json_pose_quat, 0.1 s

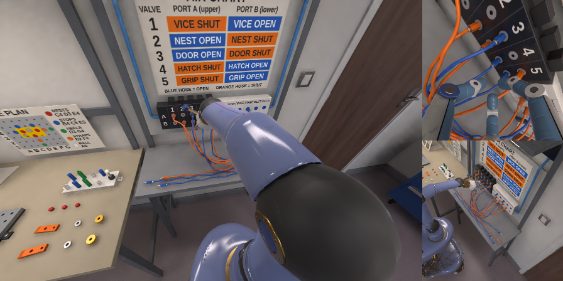R 565 68 254, 76 -1 -65, 31 -87 38, 20, tips 0 -18 147, 16 9 146, -16 9 147. Base. Head -10 41. Camera 23 136 617, 74 -13 -66, -18 -98 0
{"arm": {"position": [0.565, 0.068, 0.254], "rotation": [0.110, 0.880, 0.225, 0.404], "gripper": 0.020, "thumb": [0.000, -0.018, 0.147], "index": [0.016, 0.009, 0.146], "middle": [-0.016, 0.009, 0.147]}, "base": [0.000, 0.000, 0.000], "head": [-0.176, 0.717]}

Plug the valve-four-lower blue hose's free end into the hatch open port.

{"arm": {"position": [0.540, 0.036, 0.264], "rotation": [0.124, 0.890, 0.191, 0.396], "gripper": 0.021, "index": [0.015, 0.009, 0.146]}}
